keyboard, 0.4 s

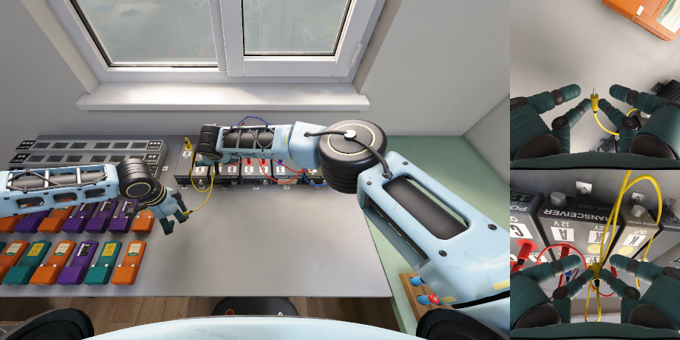R -131 530 445, -13 86 49, -98 -5 -17, 33, tips 19 -24 109, 19 25 109, -19 14 132, -19 -9 131. L -236 574 254, 11 99 6, -39 -1 92, 32, tips 19 24 109, 19 -24 109, -19 -12 133, -19 12 133. Base. Head 0 53. Camera 637, 0 80 60, 100 0 0

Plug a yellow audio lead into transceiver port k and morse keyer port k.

R> f4 x1 L> f3 s5 e1
